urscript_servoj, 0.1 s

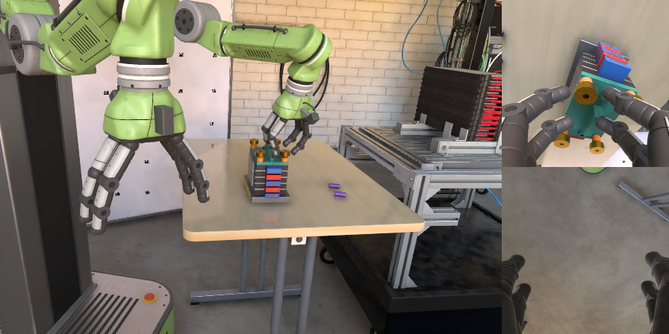R joints 34 -20 74 57 124 142 38, 411 -424 884, 0 0 -100, 61 79 0, 126, tips 18 -74 147, 18 74 147, -18 74 147, -18 -74 147. L joints -21 24 47 18 38 -130 103, 548 60 839, -17 23 -96, -81 -59 1, 34, tips 18 26 146, 18 -24 146, -18 -20 145, -18 20 145. Torso joints 709. Base. Camera 606 -847 1099, -14 93 -33, 98 17 5
servoj([0.6008, -0.3523, 1.2853, 0.9891, 2.1725, 2.4801, 0.6620]) # right
rq_move(0) # right
set_thumb([0.018, -0.074, 0.147]) # right
set_index([0.018, 0.074, 0.147]) # right
set_middle([-0.018, 0.074, 0.147]) # right
set_ring([-0.018, -0.074, 0.147]) # right
servoj([-0.3637, 0.4218, 0.8208, 0.3157, 0.6588, -2.2608, 1.7899]) # left
rq_move(186) # left
set_thumb([0.018, 0.026, 0.146]) # left
set_index([0.018, -0.024, 0.146]) # left
set_middle([-0.018, -0.020, 0.145]) # left
set_ring([-0.018, 0.020, 0.145]) # left
set_torso([0.709])
set_base([0.000, 0.000, 0.0000])

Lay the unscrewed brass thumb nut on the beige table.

servoj([-0.4025, 0.2880, 0.8332, 0.5280, 0.5361, -2.2307, 1.2373]) # left
rq_move(188) # left
set_thumb([0.018, 0.025, 0.146]) # left
set_middle([-0.018, -0.024, 0.146]) # left
set_ring([-0.018, 0.023, 0.146]) # left
set_base([0.000, 0.000, -0.0001])
